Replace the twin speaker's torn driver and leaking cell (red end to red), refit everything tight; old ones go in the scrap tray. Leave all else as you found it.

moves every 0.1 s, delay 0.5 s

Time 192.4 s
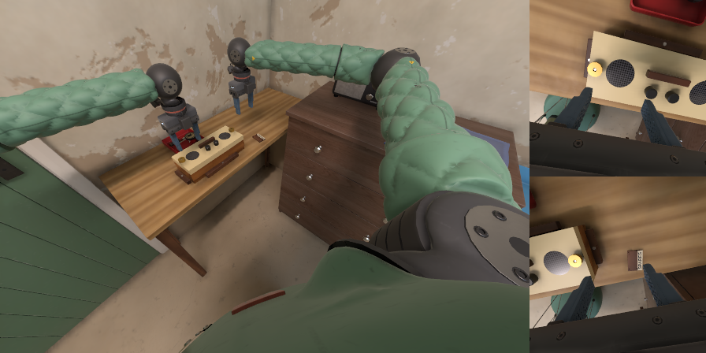C549 R479601435500600500564500577070e596544385 L430603376500600501564500577070e342547287 E472549

L500499499
hold
hold
hold
hold
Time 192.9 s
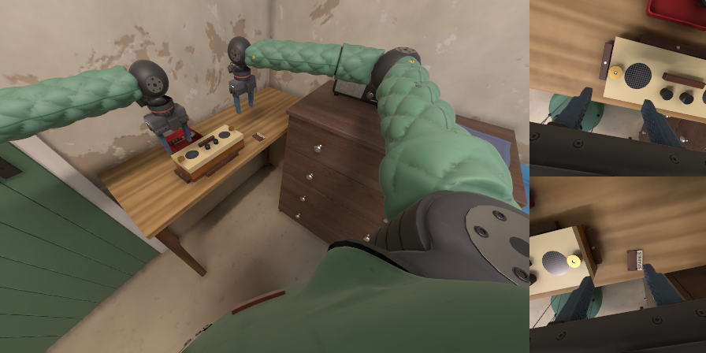C549 R479601435500600500564500577070e596545385 L426600370500600500564500577070e337546281 E472549

hold
hold
hold
hold
hold
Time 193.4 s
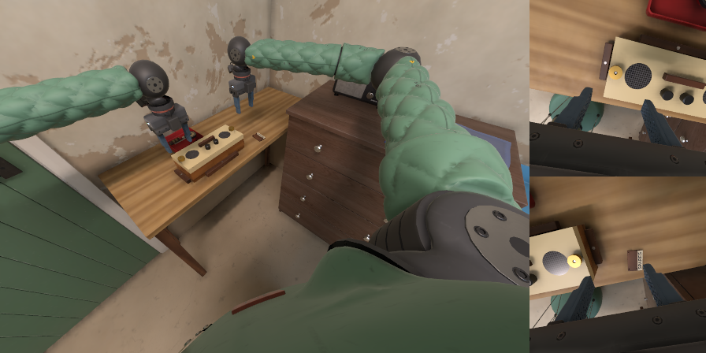C549 R479601435500600500564500577070e596545385 L426601370500600500564500577070e337546281 E472549

hold
hold
hold
hold
hold
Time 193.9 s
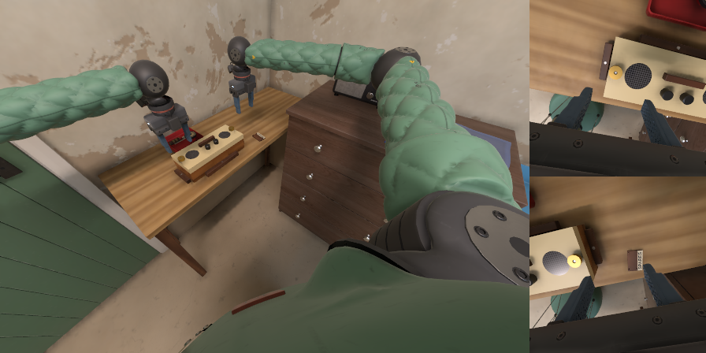C549 R479601435500600500564500577070e596545385 L426601370500600500564500577070e337546281 E472549

done
